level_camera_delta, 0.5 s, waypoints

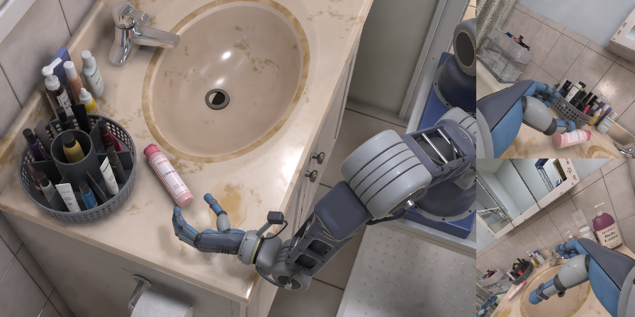R 232 941 1093, -56 15 -82, -83 1 56, 81, tips 13 -10 103, 18 89 104, 3 90 105, -11 90 102. L -92 1132 557, -51 2 86, 85 9 51, 49, tips 12 -8 105, 18 -70 106, 3 -69 105, -11 -70 103. Camera 2070, -1 86 50, 100 1 0

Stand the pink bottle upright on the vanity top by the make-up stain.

R500500500500500500500 L487497541446469495511t500505500i500494500m500494500r501493499
